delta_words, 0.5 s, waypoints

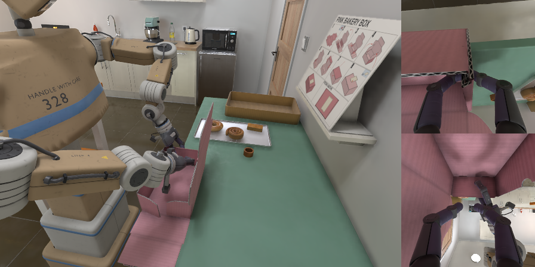R -56 449 577, 21 51 84, -97 0 24, 20, tips 0 -18 146, 0 19 147. L -57 541 694, 46 89 -6, 19 -3 98, 2, tips 0 10 141, 0 -10 140. Base. Camera 573, 1 52 86, 100 -2 0

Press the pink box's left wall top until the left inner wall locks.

R right 25 down 10 away 65 tipaway 0 close 18t500510500i500491500 L down 7 away 4 tipaway 1 close 2t500484491i500528485 B500500500
